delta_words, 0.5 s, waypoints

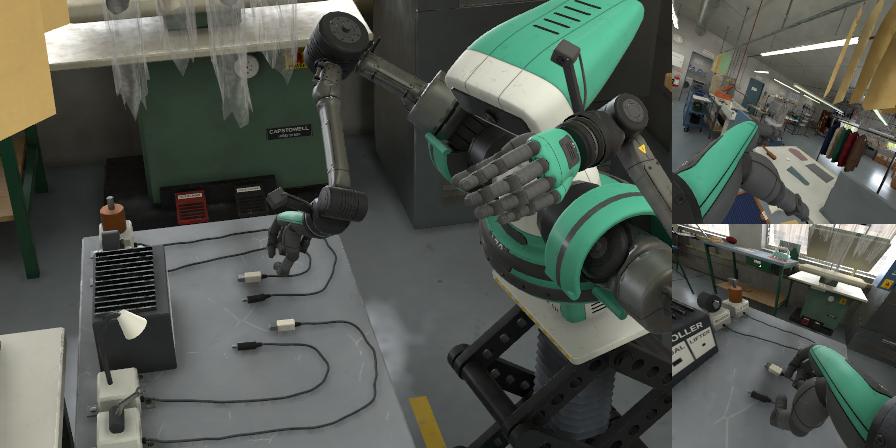R -139 1008 1546, -42 90 -8, -28 -5 96, 14, tips 17 26 106, 17 67 108, 6 44 74, -10 40 66, -22 39 59. L 128 574 1035, -93 34 -15, 1 41 91, 96, tips 15 12 123, 21 -106 124, 4 -106 125, -13 -107 122, -28 -104 102. Base. Camera 1076, -2 51 86, 100 3 0

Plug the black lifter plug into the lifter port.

R left 29 down 35 near 7 tipnear 1 cw 1 tipright 4 open 1t500500500i500500500m500501500r500500499l500500499 L right 0 B500500500
